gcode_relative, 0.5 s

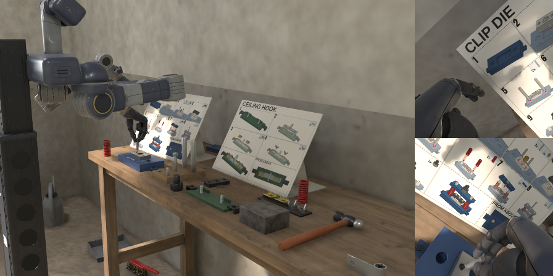R 381 114 103, -1 -1 -100, 100 0 -1, 0, tips 15 40 124, 24 56 125, 7 52 125, -10 42 56, -22 42 51. L 502 421 200, 0 0 -100, -100 0 0, 96, tips 15 12 123, 23 -106 124, 6 -106 125, -10 -40 66, -22 -39 60. Base. Camera -437 -1570 526, 56 80 -22, 82 -57 0

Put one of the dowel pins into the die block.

T1 G91 G1 X0.2 Y4.0 Z-2.0 A0.2 B-0.5 C0.0 S0.0
T2 G91 G1 X-0.2 Y-0.4 Z0.3
